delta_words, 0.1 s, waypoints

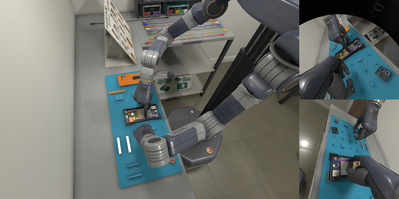R 19 684 449, 4 99 13, -27 14 -95, 0, tips 33 78 94, 29 108 122, 5 40 64, -10 37 59, -22 38 55. L 25 674 257, 0 100 0, 31 0 -95, 4, tips 18 -33 106, 18 -61 108, 6 -43 74, -10 -41 66, -21 -39 60. Base. Camera 1518, 4 82 57, 100 -5 0

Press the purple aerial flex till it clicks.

R up 9 tipaway 3 cw 1 tipright 1t500500500i500502499m500499500r500500500l500500501 L left 1 down 1 near 1 tipaway 0 close 1t500500501i500500500m500501500r500500499l499499499 B500500500
